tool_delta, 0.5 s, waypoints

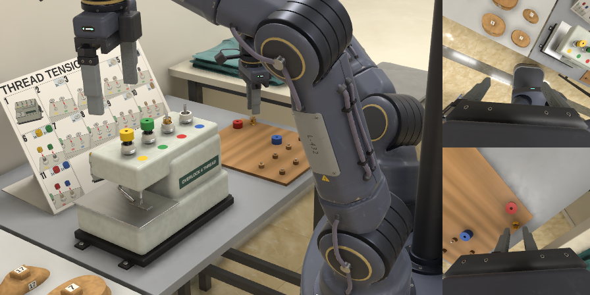R 61 752 1803, -1 100 0, -29 -1 96, 27. L -165 378 983, 0 100 0, 28 0 96, 110. Base. Camera 808, -1 43 90, 100 3 0

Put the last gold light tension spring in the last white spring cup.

R501499501500500500500 L500500500500500500500
